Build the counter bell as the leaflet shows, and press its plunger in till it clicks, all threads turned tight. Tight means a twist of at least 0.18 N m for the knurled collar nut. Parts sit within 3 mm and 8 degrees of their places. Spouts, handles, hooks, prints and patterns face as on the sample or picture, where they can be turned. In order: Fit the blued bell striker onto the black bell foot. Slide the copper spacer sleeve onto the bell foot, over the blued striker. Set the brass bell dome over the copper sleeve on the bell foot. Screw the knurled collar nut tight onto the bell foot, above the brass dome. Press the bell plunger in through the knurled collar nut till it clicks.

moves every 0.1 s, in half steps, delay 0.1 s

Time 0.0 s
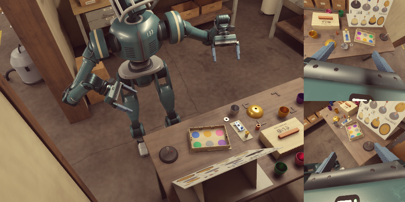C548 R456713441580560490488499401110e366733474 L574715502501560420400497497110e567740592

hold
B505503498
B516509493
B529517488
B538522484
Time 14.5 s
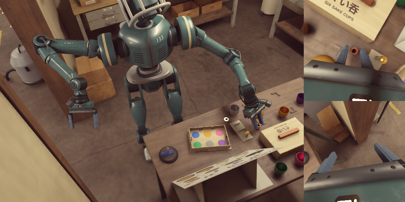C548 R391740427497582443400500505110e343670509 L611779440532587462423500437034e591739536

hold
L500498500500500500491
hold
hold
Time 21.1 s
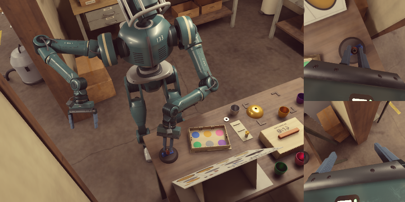C548 R391740427497582443400500505110e343670509 L489774409486586451404500528020e551743487

L500502500502500500510
L500500500
L500496500
hold
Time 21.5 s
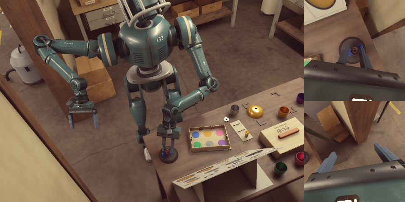C548 R391740427497582443400500505110e343670509 L489774409486586452404500528030e550743487

L500496500
L500480500
L504460501500500500540
L530448512500492500540
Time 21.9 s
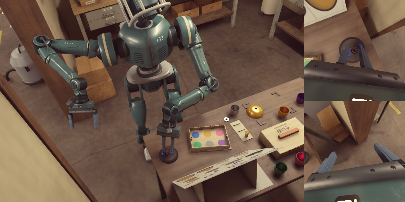C548 R391740427497582443400500505110e343670509 L489771409486586452404500528030e551742486

L559448525500484500540
L583462538500478500540e553504530
L594480544502476500540e557510544
L598494546502476500540
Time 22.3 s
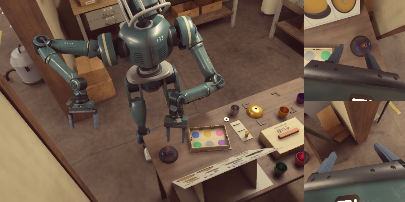C548 R391740427497582443400500505110e343670509 L500762414491586450402500518061e558741489

L598498546500474500540
R500500500 L600502547500474498500
L600502547502474498500
L600500547502476500500
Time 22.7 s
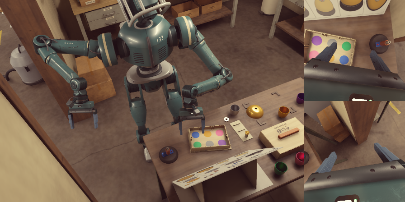C548 R391740427497582443400500505110e343670509 L524761425502586450400500497102e572742500

L598500548500476500500
L598500548500474500500
L598500548500474500500
L598498548500476498500
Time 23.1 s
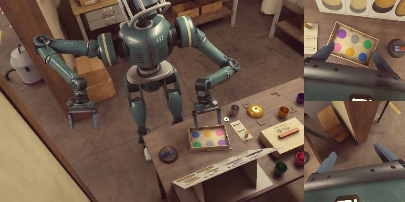C548 R391740427497582443400500505110e343670509 L546761434510586451402499478110e584739515

L598500548502476498500
L600500547502474500500
L600500547500474500500
L598498548500476498500
